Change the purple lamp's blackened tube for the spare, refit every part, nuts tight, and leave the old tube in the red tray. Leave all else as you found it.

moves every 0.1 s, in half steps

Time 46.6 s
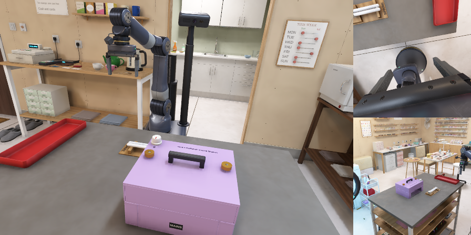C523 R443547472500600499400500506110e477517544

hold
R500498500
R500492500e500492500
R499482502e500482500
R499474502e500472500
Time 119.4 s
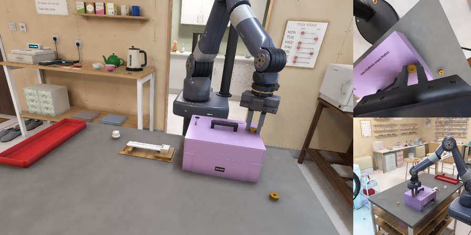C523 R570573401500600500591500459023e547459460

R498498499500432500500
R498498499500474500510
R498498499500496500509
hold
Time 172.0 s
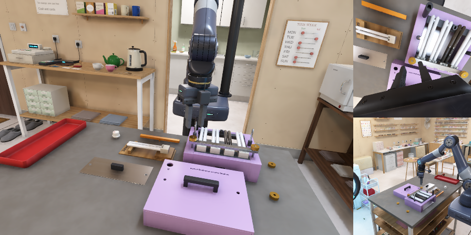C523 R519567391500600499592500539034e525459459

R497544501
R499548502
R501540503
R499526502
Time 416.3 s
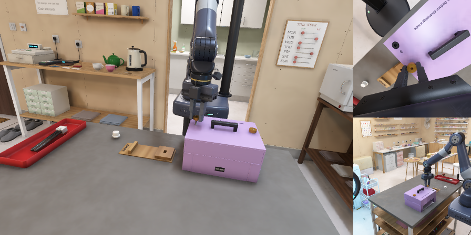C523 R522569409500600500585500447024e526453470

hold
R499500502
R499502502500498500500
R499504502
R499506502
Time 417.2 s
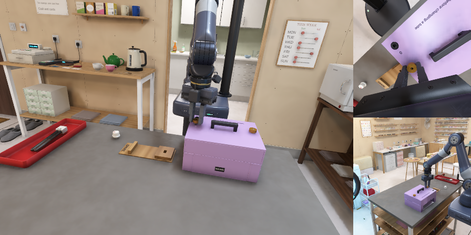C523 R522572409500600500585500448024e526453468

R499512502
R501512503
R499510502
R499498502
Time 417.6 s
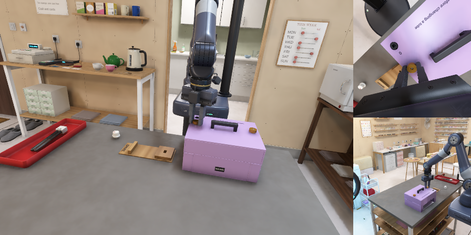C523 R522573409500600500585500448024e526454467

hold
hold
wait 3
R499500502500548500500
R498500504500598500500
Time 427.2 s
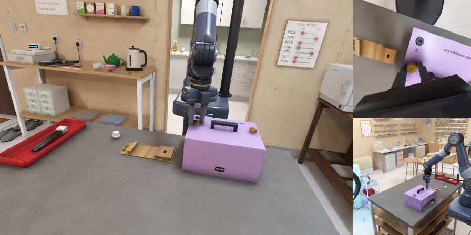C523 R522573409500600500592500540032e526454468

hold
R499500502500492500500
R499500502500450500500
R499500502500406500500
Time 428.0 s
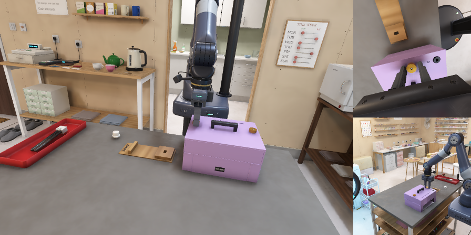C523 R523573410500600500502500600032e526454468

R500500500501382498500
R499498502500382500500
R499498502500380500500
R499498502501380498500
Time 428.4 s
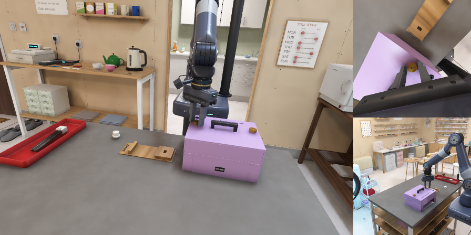C523 R523573409500600500424500565032e526454468

R497500501501382498500
R497500501501382498500
R499500502500382500500
R499498502498380499500
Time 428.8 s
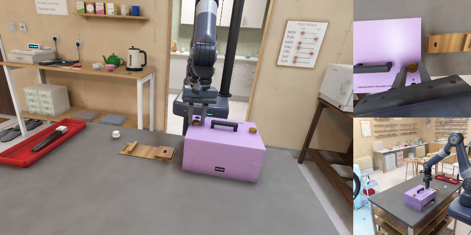C523 R522573409500600500402500482032e526454468

R499498502501380498500
R499500502500382500500
R500500500500380500500
R499498502500382500500
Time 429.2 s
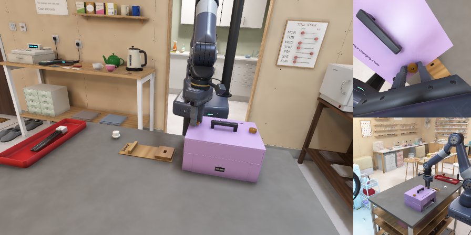C523 R522573409500600500451500413032e526454468

R499498502501382498500
R499500502501380498500
R499500502500382500500
R499498502498382499500
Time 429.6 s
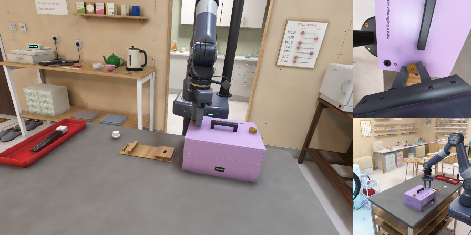C523 R522573410500600500537500407032e526454468

R499498502498382499500
R499500502500388500500
R499500502500428500500
R500498500500474500486
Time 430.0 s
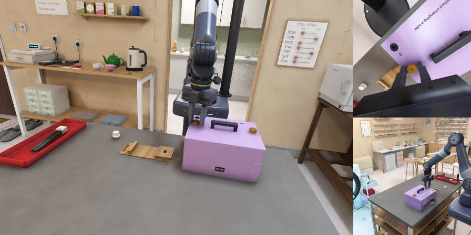C523 R522573410500600500585500447032e526454468

R499498502
hold
hold
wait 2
R499500502500548500500
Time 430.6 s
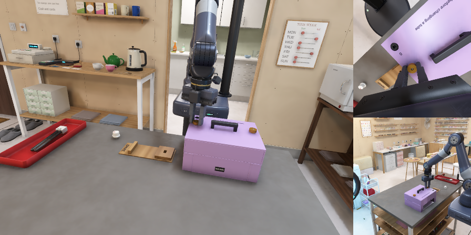C523 R522573410500600500585500448024e526453468

R499500502500598500500
R499500502500618500500
R499500502500618500500
R499500502500618500500
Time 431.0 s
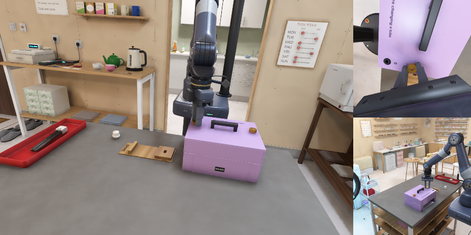C523 R523573409500600500534500406024e526454468

R499500502500622500500
R498500504499620502500
R498500504499618502500
R498500504500618500500
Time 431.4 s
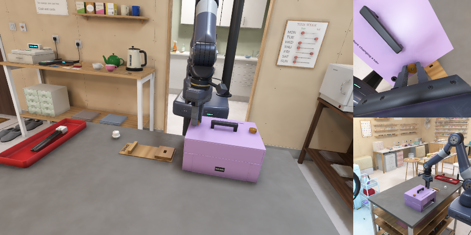C523 R522573409500600500439500421024e526454468

R500500504500620500500
R500500504500618500500
R500500504500618500500
R500500504500618500500
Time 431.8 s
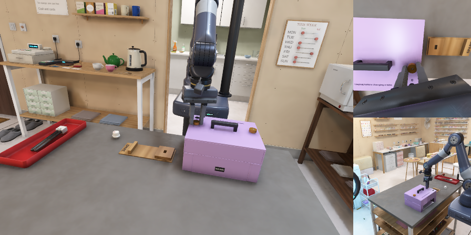C523 R522573409500600499400500497024e526454468

R500500504500620500500
R502500505500620500500
R502500505500620500500
R502500505501620498500
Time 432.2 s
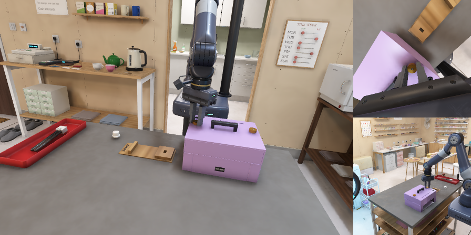C523 R522573409499600499435500576024e526454468

R503500504501618498500
R501500503500620500500
R501500503500620500500
R501500503500620500500
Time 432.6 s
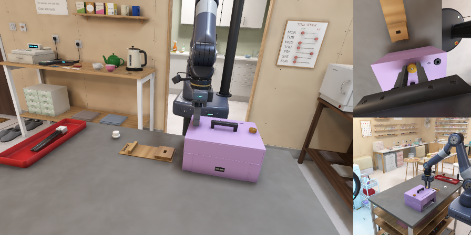C523 R522573409500600500517500599024e526454468

R501500503500620500500
R501500503500618500500
R501500503500612500500
R501500503500570500500
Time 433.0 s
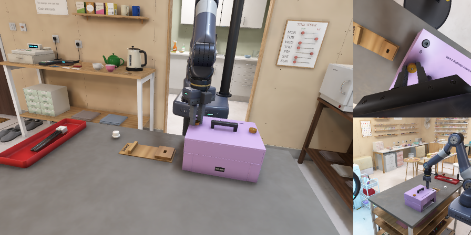C523 R522573409500600500586500551024e526454468

R501500503500526500510
R501500503500504500508
hold
hold
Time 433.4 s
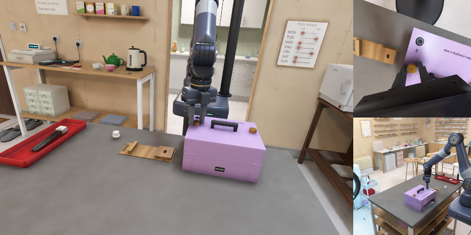C523 R522573410500600500592500540032e526454468

R500498500500492500500
R500498500500450500500
R499500502500406500500
R499500502500386500500
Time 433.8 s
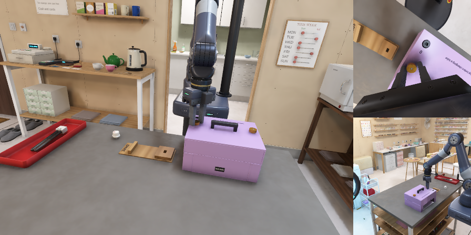C523 R523573409500600500572500570032e526454468

R499498502500382500500
R499498502501380498500
R499500502501382498500
R497500501499380497500
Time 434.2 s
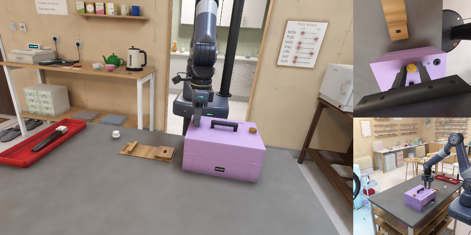C523 R523573410500600500492500600032e526454468

R499498502498380499500
R499498502500380500500
R499500502500382500500
R500500500500380500500
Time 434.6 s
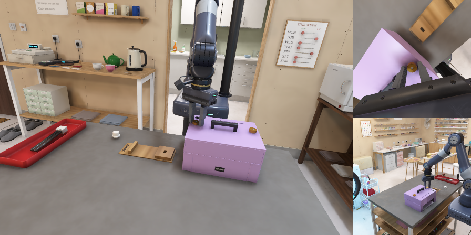C523 R522573410500600500418500557032e526454468

R499500502500380500500
R499498502501380498500
R499498502501382498500
R499500502500380500500
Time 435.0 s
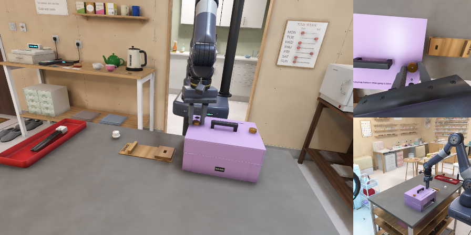C523 R522573410500600500404500471032e526454468

R499500502500382500500
R499500502500380500500
R500498500500382500500
R499498502500380500500
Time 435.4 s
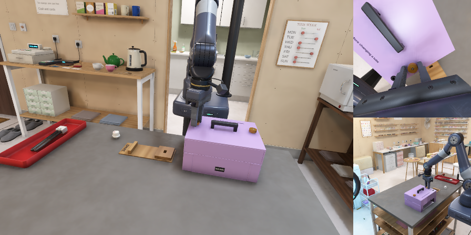C523 R523573410500600500461500408032e526454468

R499498502500382500500
R499500502501380498500
R499500502501380498500
R497500501500382500500
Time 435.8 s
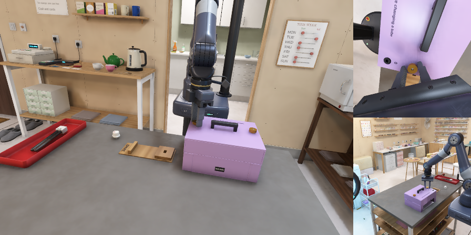C523 R523573410500600501547500412032e526454468

R499498502498390499500
R500498500498430499500
R499498502500474500477
R499500502
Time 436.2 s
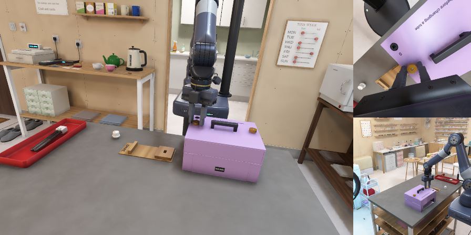C523 R522573410500600500585500448027e526454468

hold
hold
hold
hold
R500500500500544500500
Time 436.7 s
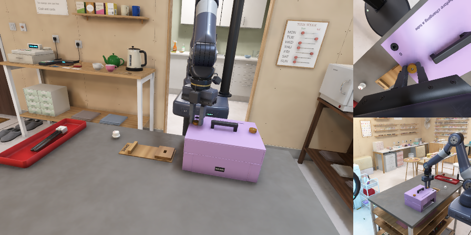C523 R522573410500600500584500445024e526454468

R500500500500590500500
R499500502500608500500
R499500502500610500500
R499500502500610500500
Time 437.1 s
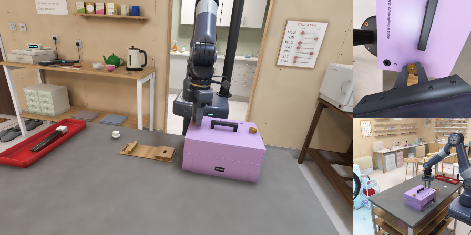C523 R523573409500600500519500402024e526454468

R499500502499608502500
R498500504499610502500
R498500504500610500500
R498500504500608500500
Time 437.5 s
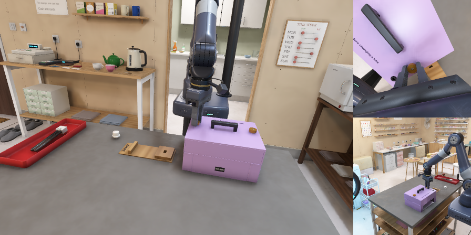C523 R523573409500600500442500418024e526454468

R498500504500610500500
R500500504500610500500
R500500504500610500500
R500500504500608500500
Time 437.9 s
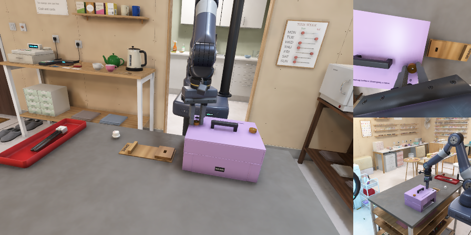C523 R522573409500600500401500486024e526454468

R500500504502610501500
R500500504502610501500
R502500505502608501500
R502500505499592502500
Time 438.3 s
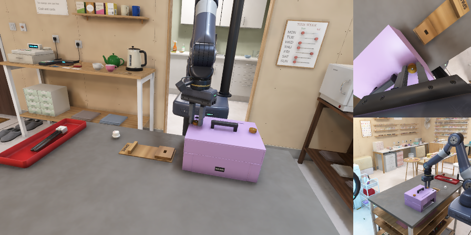C523 R522573409500600500420500560025e526454468

R502500505500576500500
R501500503500556500500
R499498502500534500500
R499498502500524500500
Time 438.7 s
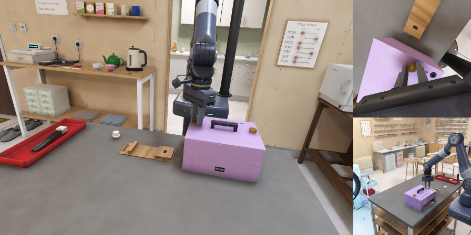C523 R523573410500600500446500584024e526454468

R499498502500524500500
R499498502500524500500
R499498502500526500500
R499498502500544500500
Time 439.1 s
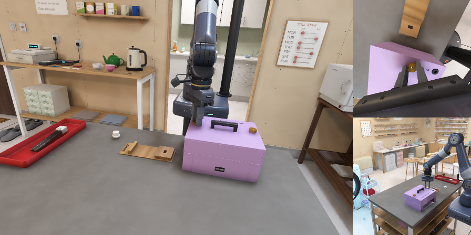C523 R523573409500600500463500593023e526454468

R497500501500558500500
R499498502500482500500
R499498502500456500500
hold
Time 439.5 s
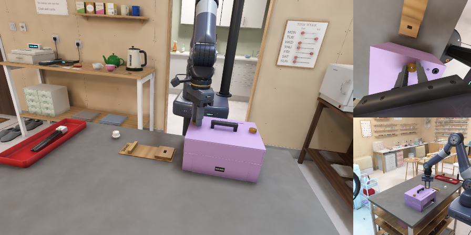C523 R523573409500600500462500592023e526454468

hold
hold
R499498502500522500500
R499498502500548500500
R499500502500554500500
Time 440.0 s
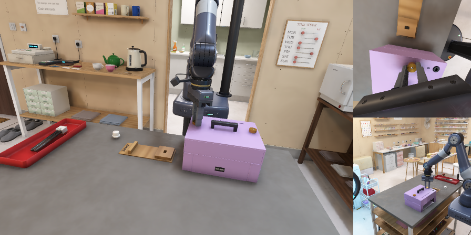C523 R523573409500600500476500597023e526454468

R499500502500546500500
R499500502500530500500
hold
hold
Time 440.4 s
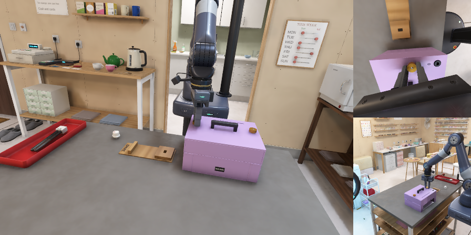C523 R523573409500600500496500600024e526454468

R498498504500504500510
hold
hold
hold
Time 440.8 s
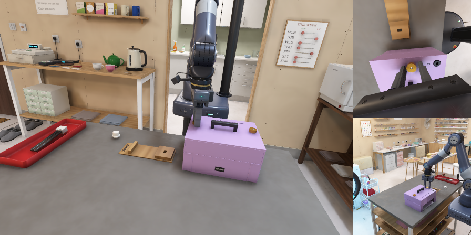C523 R523573410500600500498500600034e526454468

R500500500500500500500
hold
hold
hold
R499480502
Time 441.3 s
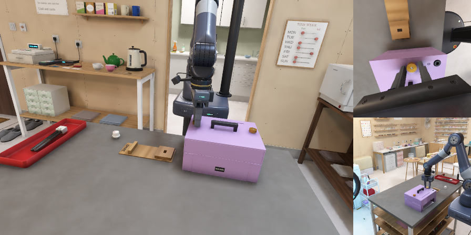C523 R523573410500600500498500600034e526454468

R496462503500500500506
R486460506500494500500
R469472509500484500500
R441492515500470500500
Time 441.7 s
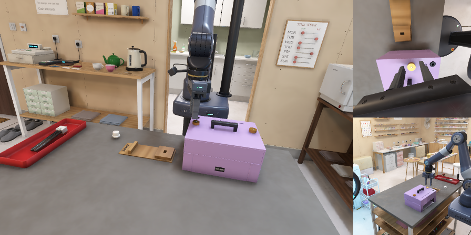C523 R518566411500600500489500599040e525451473

R417506523500460500500
R401518526500452500500
R398524529500448500500
R398528529500448500500
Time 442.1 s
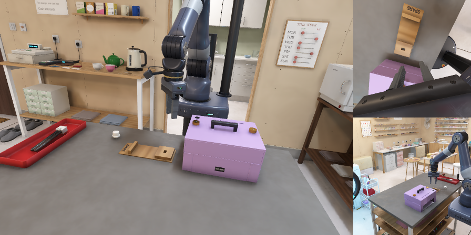C523 R497570416501600500455500589040e518452473

R398530529500448500500
R396532528499448502500
R398532529499450502500
R399532527499450502500
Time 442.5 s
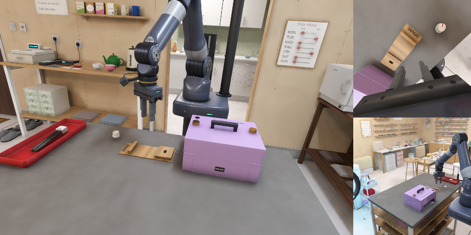C523 R475577422501600499426501567040e507455470

R401534526502448501500
R399536527502448501500
R401534526499450502500
R412530523499456502500
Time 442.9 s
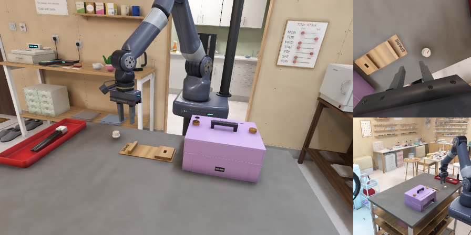C523 R456583426501600500408501539040e493462468

R427526521499462502500
R444520517499472502500
R465512511500482500500
R484504505502490501500
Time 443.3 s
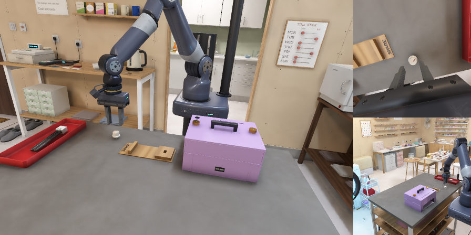C523 R443588430501600500401501517040e485467468

hold
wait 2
R500500500
hold
hold
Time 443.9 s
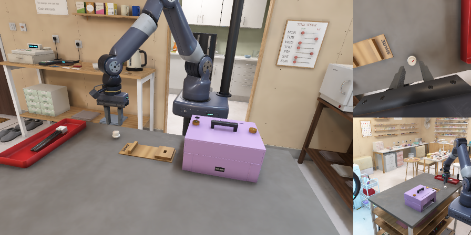C523 R443588430500600500401500516040e484467467

hold
R503514504
R504530504498502499500
R504544504
R503548504
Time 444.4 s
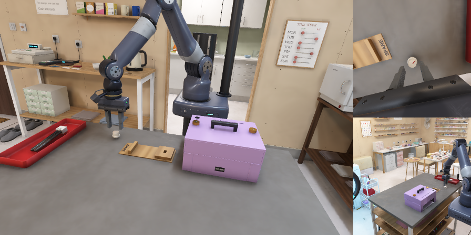C523 R443594430500600500401500517040e482470466

R503542504
R501528503
R500512500
hold
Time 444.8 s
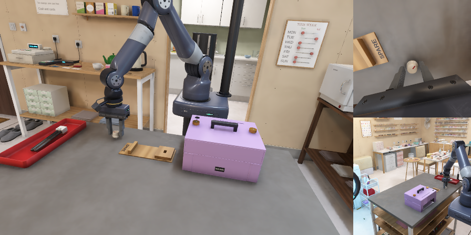C523 R443601431500600500401501517040e479473463

R502500501
R501500503500500500470
hold
hold
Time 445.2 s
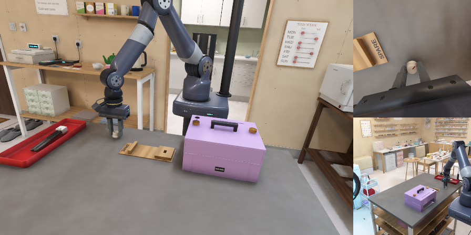C523 R443601431500600500401501517030e479473463

R502498501
hold
hold
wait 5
R504480500
